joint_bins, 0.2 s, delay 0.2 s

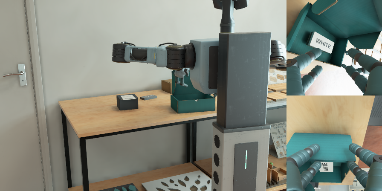R joints 63 52 -73 97 95 -69 -144, 483 -143 85, 0 47 -88, -100 -3 -2, 50, tips 19 -33 131, 19 33 131, -19 33 131, -19 -33 131. L joints 95 56 -102 135 -129 48 34, 450 52 197, 54 -49 -69, 28 -67 69, 45, tips 18 31 131, 19 -30 131, -19 -30 131, -19 30 131. Torso joints 692. Base. Camera -1297 642 545, 96 -18 -23, -19 -98 -3

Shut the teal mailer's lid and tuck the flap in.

128 128 128 128 128 128 128 115 128 128 128 128 128 128 128 128 128 128 128 128 137 84 140 65 158 164 159 105 128 128 128 128 128 128 128 128 128 128 128 128 128 128 128 128
